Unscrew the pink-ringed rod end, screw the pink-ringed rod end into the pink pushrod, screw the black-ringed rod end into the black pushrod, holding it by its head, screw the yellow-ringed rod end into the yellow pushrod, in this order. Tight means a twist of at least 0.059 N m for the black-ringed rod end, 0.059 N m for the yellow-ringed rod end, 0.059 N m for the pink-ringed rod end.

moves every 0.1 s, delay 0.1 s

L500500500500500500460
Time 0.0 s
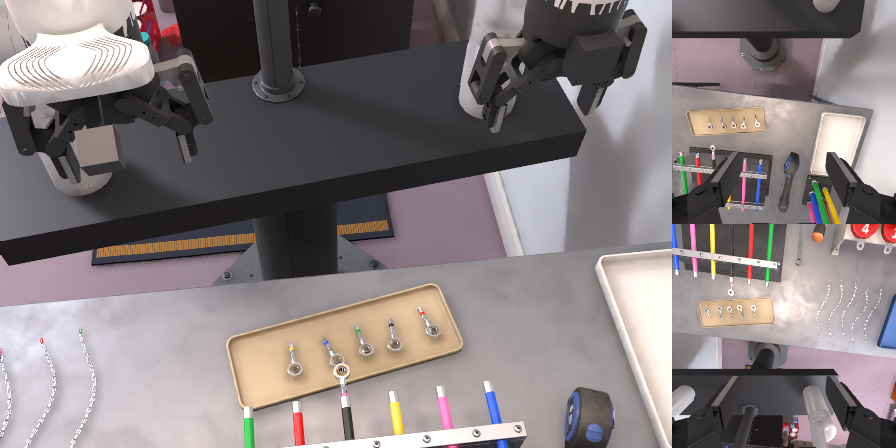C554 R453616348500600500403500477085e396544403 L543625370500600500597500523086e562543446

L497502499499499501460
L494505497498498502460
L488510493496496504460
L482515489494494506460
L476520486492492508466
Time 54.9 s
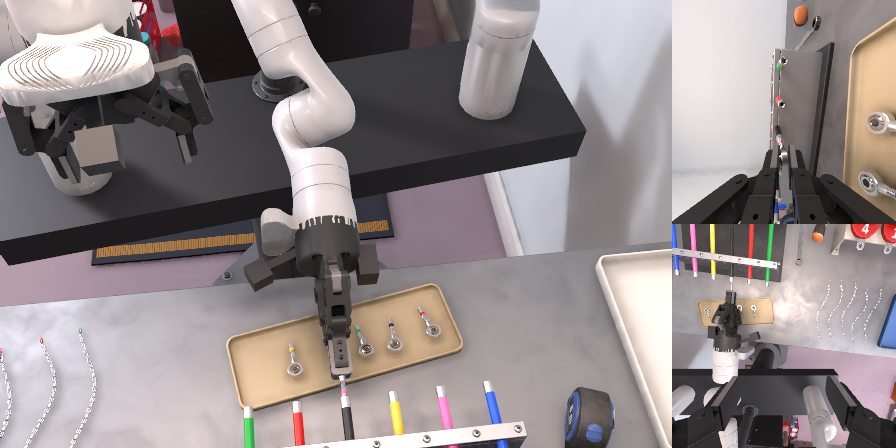C554 R453616348500600500403500477085e396544403 L496678331510514401492599513009e457616460

L500500500499497521500
L500500500498497523500
L500500500498497525500
L500500500498496528500
L500500500497495530500
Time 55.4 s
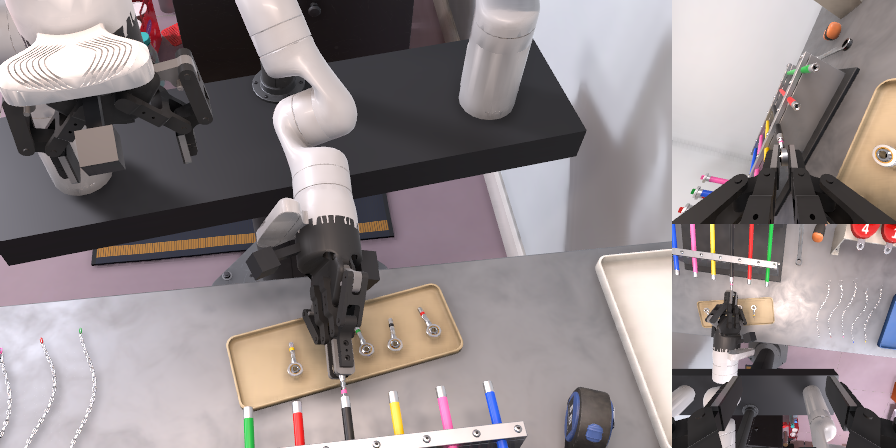C554 R453616348500600500403500477085e396544403 L496678331510514401448585507009e460608453

L500500500497495530500
L500500500498496530500
L500500500498496530500
L500500500497496529500
L500500500497496529500
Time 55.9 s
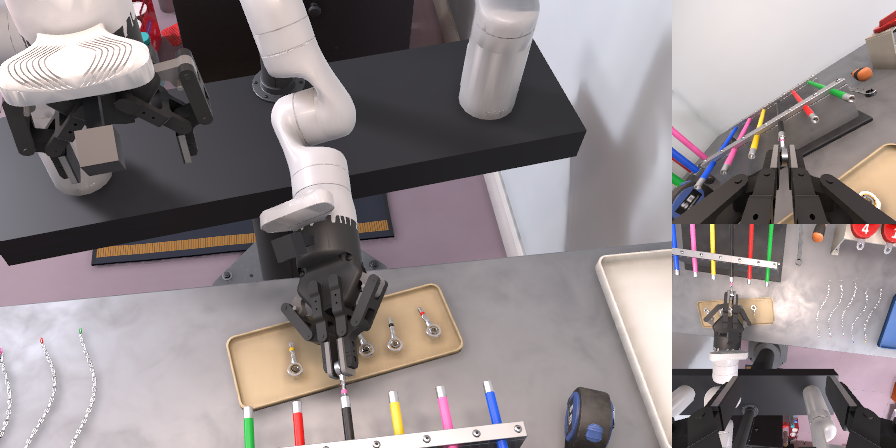C554 R453616348500600500403500477085e396544403 L496678331510514401410543496009e464601445

L500500500497496529500
L500500500498496528500
L500500500498496528500e511488481
L500501500497496528500e518484470
L500501500498496529500e524483462
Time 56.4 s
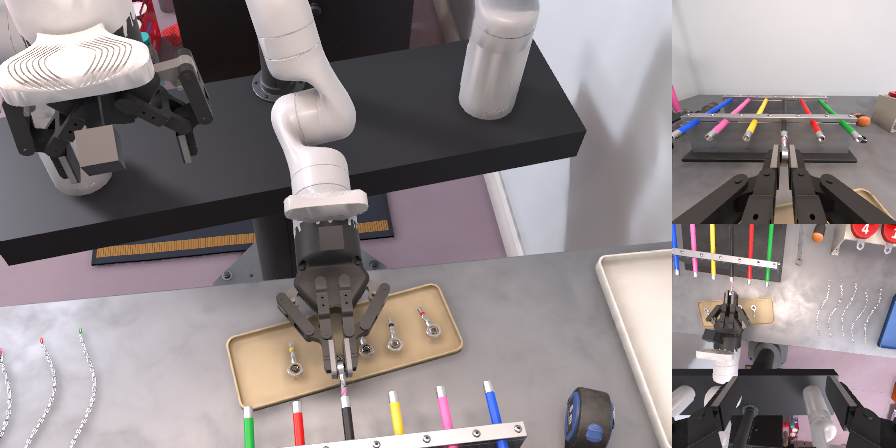C554 R453616348500600500403500477085e396544403 L496678331511513401402488488009e471595434

L500501500498496531500e529483457
L500501500497495534500e533487452
L500501500497495535500e536492450
L500501500497495536500e538497450
L500501500497495536500e539502450
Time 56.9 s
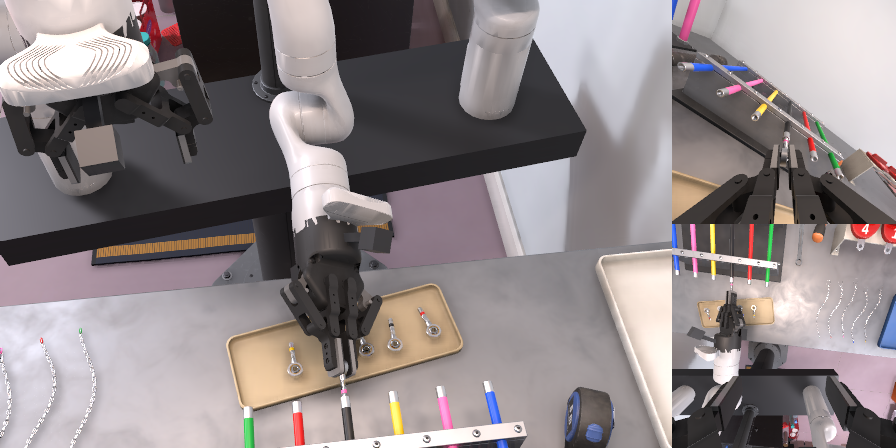C554 R453616348500600500403500477085e396544403 L496678331511514402431429482009e490589409

L500500500497496534500e537507455
L500500500497496531500e526507470
L500500500497496529500e515505483
L499500500498497527516
L500500500498497523500
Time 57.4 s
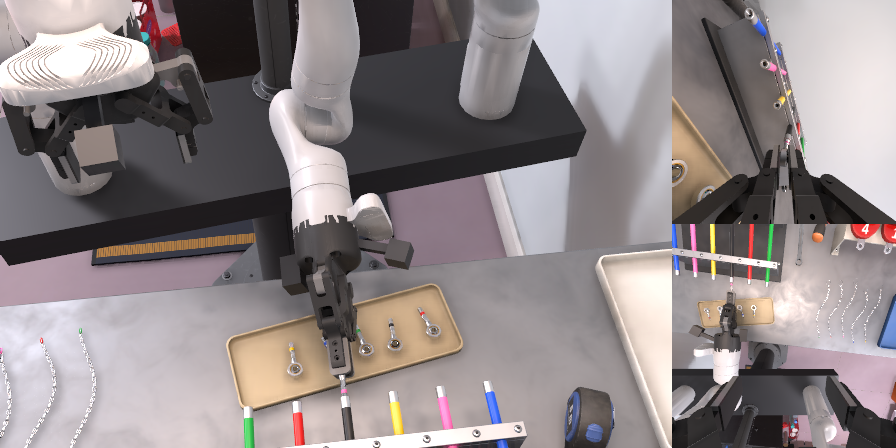C554 R453616348500600500403500477085e396544403 L496678331511514402485402485009e503592394

L499500500498497518500
L499500500499499510500
hold
hold
L500500500
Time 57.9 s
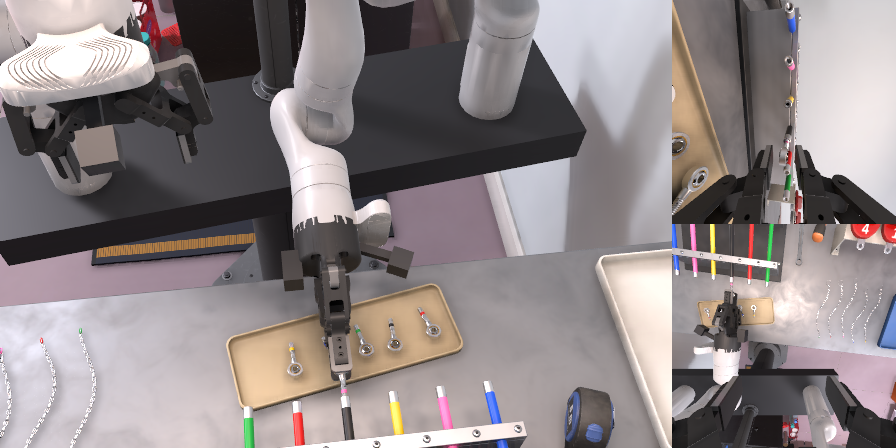C554 R453616348500600500403500477085e396544403 L496678331511514402502401486025e504593392

hold
hold
L500500500500500497500
L500500500502502484500e484493518
L500501500503504470500e469489536
L500499501503505464500e463490544
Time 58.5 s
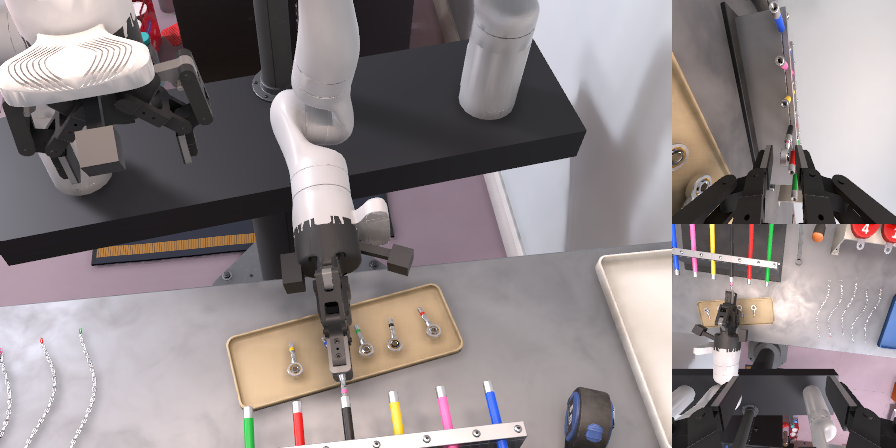C554 R453616348500600500403500477085e396544403 L496678331511514401478404484025e497590400

L500500501503505464500e464494546
L500499501503505464500e466498546
L501500501504504464500e467503546
L500500501503504464500e468507547
L499499501503505464500e468513548
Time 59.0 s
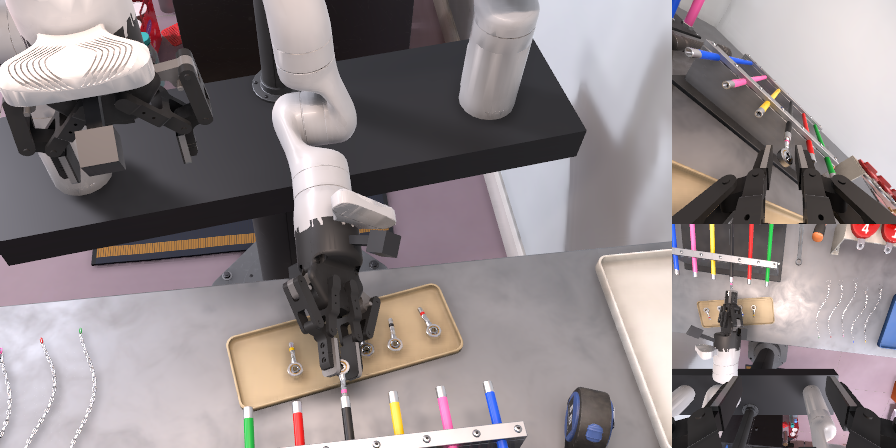C554 R453616348500600500403500477085e396544402 L496678331510513401420442484025e478591424

L501500501503505463500e468518550
L501500501503504463500e469524551
L500500501503504466500e473528548
L499499501503504468500e479526540
L500499501503504469500e486520528
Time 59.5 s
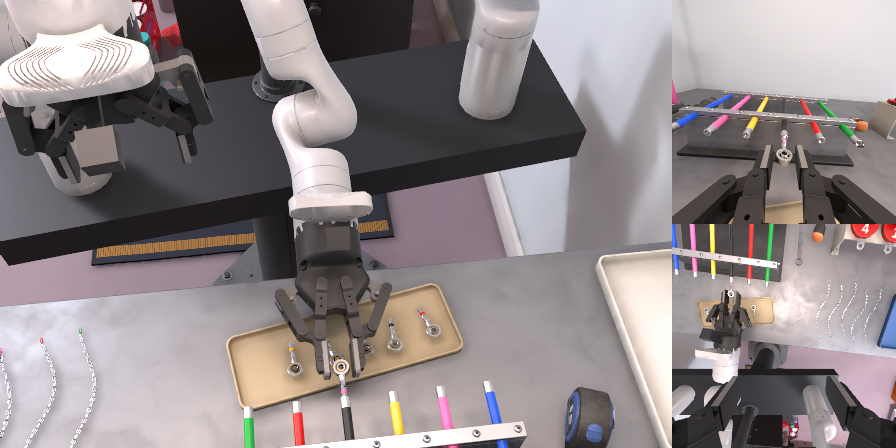C554 R453616348500600500403500477085e396544403 L496678331510514401401505490025e463604448

L500499501502504469500e491516519
L501500500502504469500e492515516
L500501500503504469500e492516516
L499500500503504468500e493517517
L499500500503505468500e493518517
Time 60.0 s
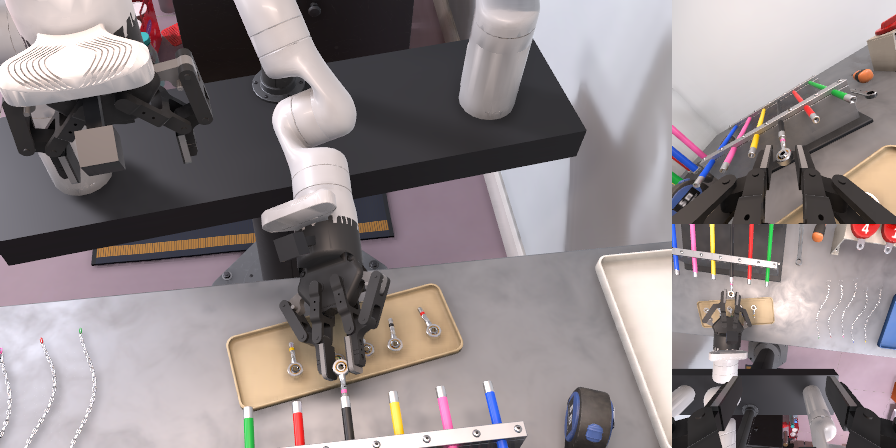C554 R453616348500600500403500477085e396544403 L496678331511514401421561500025e458613458

L500500500503504471500e496512510
L501500501502503475500e499504503
L500499500502504477500e499502502
L500500500502503478484e500499500
L500500500502503478500e501497497
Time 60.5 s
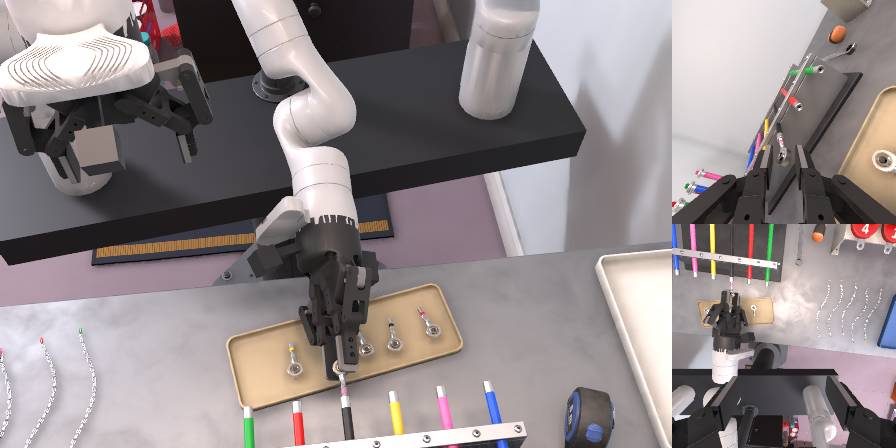C554 R453616348500600500403500477085e396544403 L496678331510514402460591509025e457616461

L499500500502503478500e500500500
L501500500502503478500e500500499
L499500500502503480500e501497497
L500500500501501494500e501496497
L500500500499499512500
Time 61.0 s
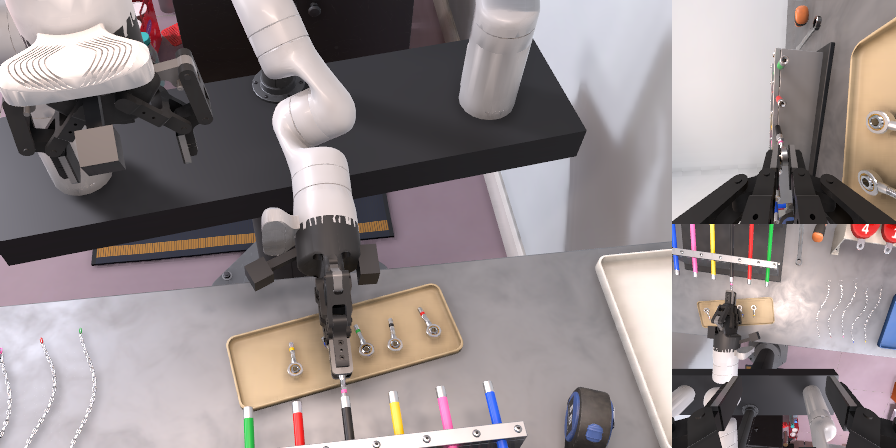C554 R453616348500600500403500477085e396544403 L496678331510514402492599513009e457615460

L500500500498497521500
L500500500498497522500
L500500500498497524500
L500500500498496528500
L500500500498495530500
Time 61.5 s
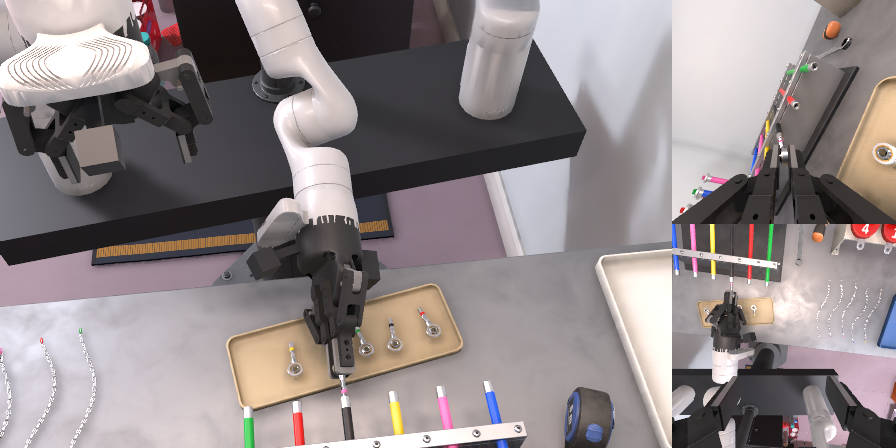C554 R453616348500600500403500477085e396544403 L496678331510514401449586507009e460608453

L500500500497496530500
L500500500497496530500
L500500500498496530500
L500500500498496529500
L500500500497496528500
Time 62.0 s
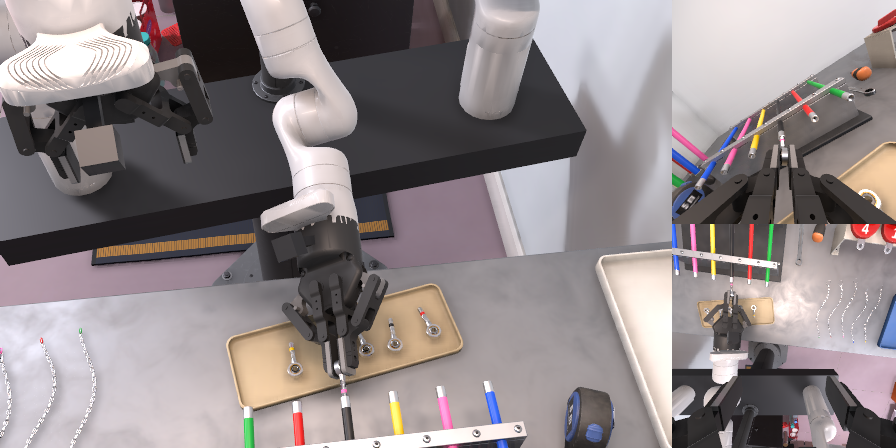C554 R453616348500600500403500477085e396544403 L496678331510514401410543497009e465601445

L500499500497496528500
L500499500498496529500
L500499500498496529500
L500500500497495529500
L500500500497495529500e516487474
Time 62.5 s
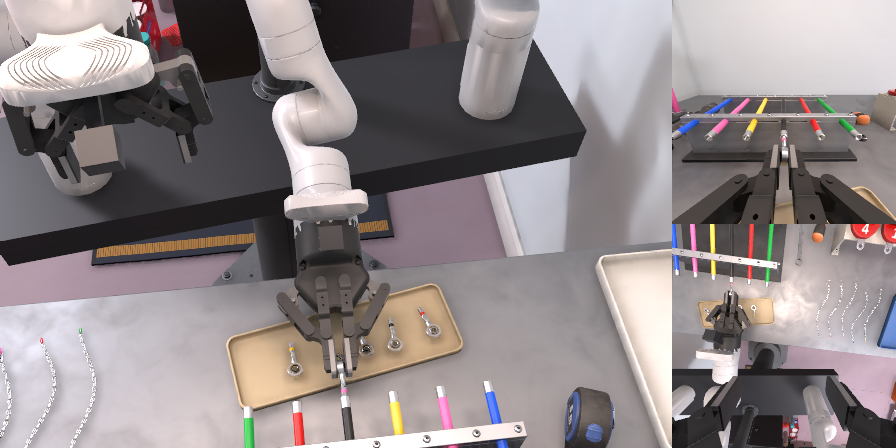C554 R453616348500600500403500477085e396544403 L496678331511513401401489488009e469597438

L500500500498496530500e527481458
L500500500497496533500e533483452
L500500500497495536500e535488449
L500500500497495537500e537493449
L500500499497495536500e538498450
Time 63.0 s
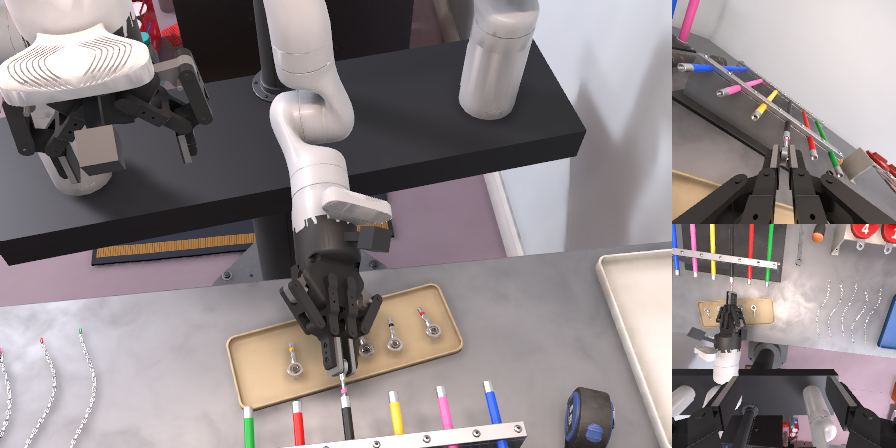C554 R453616348500600500403500477085e396544403 L496678331511513402430430483009e487589413

L500500499497495534500e538504453
L500500499497496531500e535508458
L500500499497497529500e526508469
L500500499498497527516e517506482
L500500499498497524500
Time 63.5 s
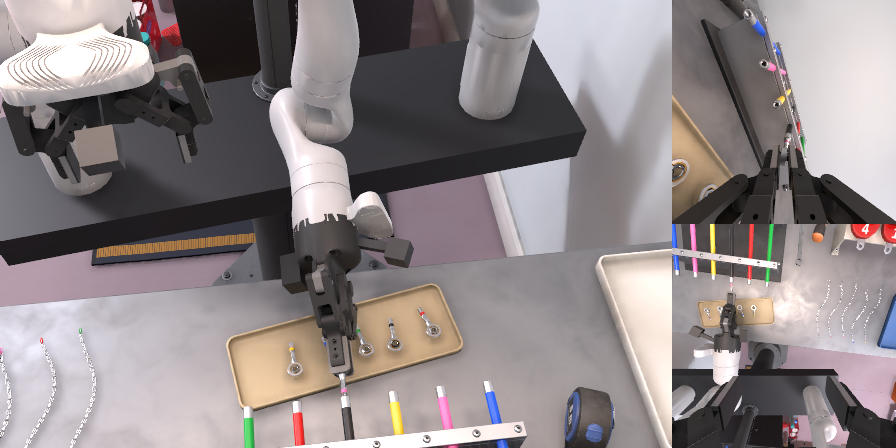C554 R453616348500600500403500477085e396544403 L496678331511514402484403484009e503592394

L500500499498497519500
L500500499499498510500
L499502500500500503500
hold
hold
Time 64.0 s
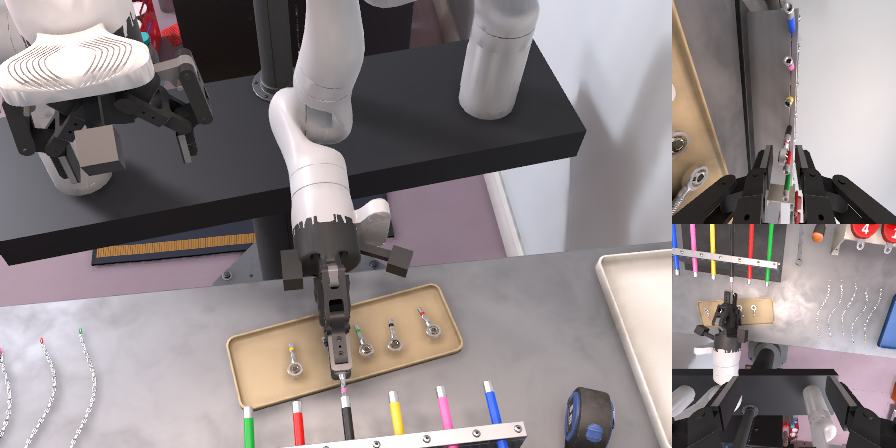C554 R453616348500600500403500477085e396544403 L496678331511514402502401487025e505593392

hold
hold
L500501500502502484500e484493518
L500501500503504468500e468488537
L499499501503505463500e463489545
L501499501503505463500e464494546
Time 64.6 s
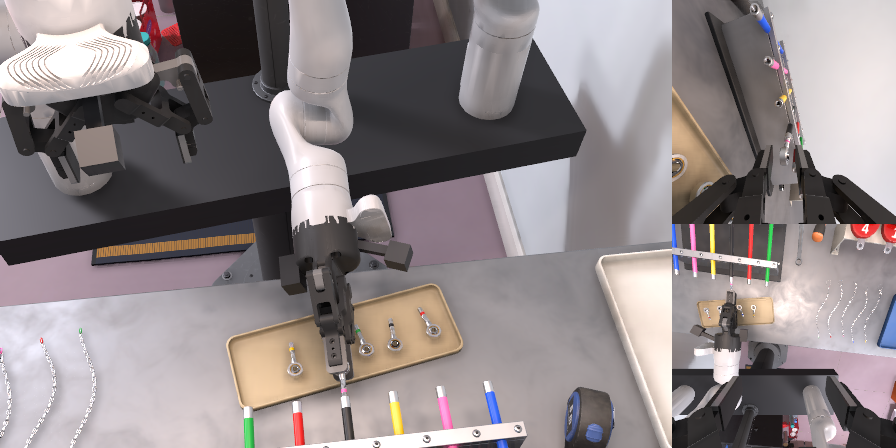C554 R453617348500600500403500477085e396544403 L496679331511514402464408483025e493590404

L500498501503505464500e466497546
L500499500504504464500e467502547
L500500501504504464500e467507548
L500500501503505464500e468513548
L500499501503505463500e468518549
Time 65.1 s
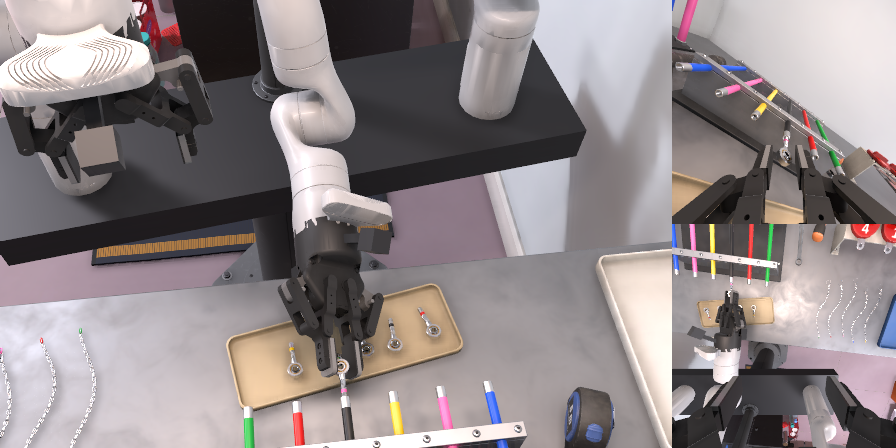C554 R453616348500600500403500477085e396544402 L496678331510513401413453485025e474593429

L500500501503505463500e470523550
L500499501503504466500e473527548
L501499501503504468500e479526540
L499499501503504469500
L500500501502504469500
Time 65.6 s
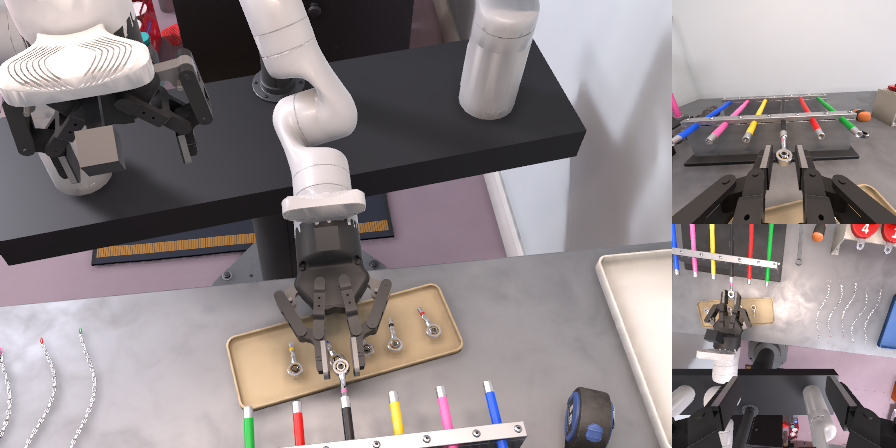C554 R453616348500600500403500477085e396544403 L496678331510514401402517492025e462605450

L500500500502504470500
L500500500503504469500
L499500500503504468500
L500500500503505468500
L500500500503504471500e496512511
